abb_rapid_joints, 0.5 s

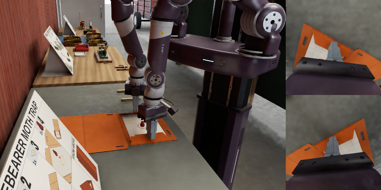R joints 6 39 57 108 0 -23 -49, 236 -208 30, -1 0 -100, -68 74 1, 0. L joints -35 50 35 90 -3 4 -59, 338 -5 29, 0 0 -100, 99 -12 0, 0. Torso joints 878. Base. Camera 890 527 498, -64 -67 -38, -74 67 4
T_ROB_R: MoveAbsJ [6.1,38.8,56.6,108.3,0.1,-23.3,-48.7], vmax, fine, tool0;
T_ROB_R: g_MoveTo 0.0;
T_ROB_L: MoveAbsJ [-35.1,50.2,35.3,90.2,-3.0,4.2,-58.9], vmax, fine, tool0;
T_ROB_L: g_MoveTo 0.0;
Set_torso [877.6];
Set_base [0.0,0.0,0.0];

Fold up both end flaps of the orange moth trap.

T_ROB_R: MoveAbsJ [5.7,39.7,56.8,107.4,-0.1,-23.6,-48.1], vmax, fine, tool0;
T_ROB_L: MoveAbsJ [-35.5,51.0,35.2,89.7,-2.1,3.9,-59.5], vmax, fine, tool0;
T_ROB_L: g_MoveTo 0.3;
